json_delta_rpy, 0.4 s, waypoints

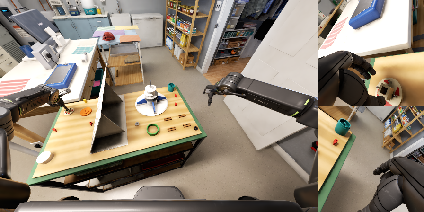R 575 -278 154, 0 0 -100, 100 0 0, 61, tips 13 -11 103, 12 89 104, 6 37 62, -8 34 56, -18 32 50. L 586 619 66, 0 0 -100, -56 -83 0, 40, tips 13 -13 104, 20 -66 105, 5 -66 105, -9 -34 55, -17 -33 50. Base. Head 0 49. Camera 133 1 589, 66 0 -75, 0 -100 0

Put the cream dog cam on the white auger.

{"right": {"position": {"x": 0.0, "y": -0.1, "z": 0.0}, "thumb": {"thumb_x": 0.1, "thumb_y": -0.1, "thumb_z": 0.2}, "index": {"index_x": 0.0, "index_y": 0.1, "index_z": 0.3}, "middle": {"middle_x": 0.0, "middle_y": 0.0, "middle_z": 0.1}, "ring": {"ring_x": 0.0, "ring_y": 0.4, "ring_z": -0.3}, "little": {"little_x": 0.3, "little_y": 0.0, "little_z": -0.5}}, "left": {"position": {"x": -1.7, "y": 0.3, "z": -33.7}, "rotation": {"roll": -0.2, "pitch": 0.2, "yaw": 0.5}, "thumb": {"thumb_x": 0.2, "thumb_y": 0.9, "thumb_z": -0.2}, "index": {"index_x": 0.0, "index_y": 0.5, "index_z": 0.0}, "middle": {"middle_x": 0.0, "middle_y": 0.5, "middle_z": -0.2}, "ring": {"ring_x": -0.1, "ring_y": 0.0, "ring_z": 0.0}, "little": {"little_x": -0.3, "little_y": -0.1, "little_z": -0.4}}, "head": {"pan": 0.1, "tilt": 0.0}}
